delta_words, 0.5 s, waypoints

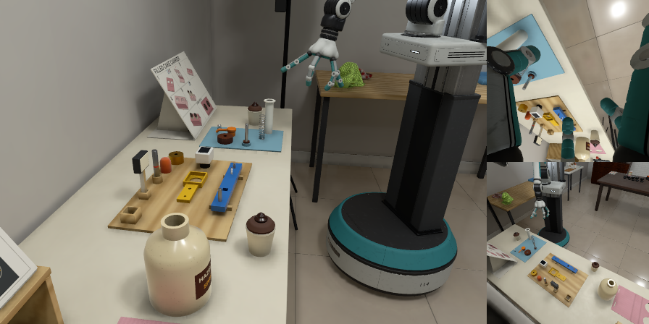R 255 291 1275, -23 96 -12, 10 -10 -99, 102, tips 0 -64 147, 113 -37 129, 33 46 147, -33 46 147, -113 -37 129. Base. Camera 519, 1 43 90, 100 -1 0

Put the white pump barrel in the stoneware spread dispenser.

R left 48 down 3 away 26 tipnear 3 cw 5 tipleft 7 close 29t500518500i500500500m491488500r509488500l500500500
